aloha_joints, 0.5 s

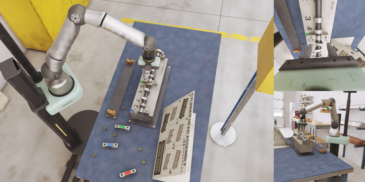R joints 2 36 -44 90 16 62 87, 483 -324 206, -10 -14 -98, 72 -70 3, 51. Torso joints 575. Base. Camera 64 -971 1347, 23 46 -86, 83 -55 -7
[0.038, 0.628, -0.762, 1.578, 0.277, 1.084, 1.520, 0.47, 0.575, 0.000, 0.000, 0.000]

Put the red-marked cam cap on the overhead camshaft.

[0.283, 0.585, -0.713, 1.685, 0.302, 0.971, 1.158, 0.98, 0.575, 0.000, 0.000, 0.000]
